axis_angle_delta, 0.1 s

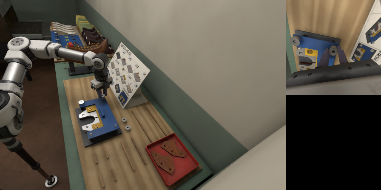R 625 168 101, 0 0 -100, 86 51 0, 27. Base. Camera 533 -443 649, 39 65 -65, 91 -40 15

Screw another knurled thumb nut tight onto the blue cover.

position: -0.1 0.1 -0.5; gripper: 0.0
base: 0.0 0.0 0.0
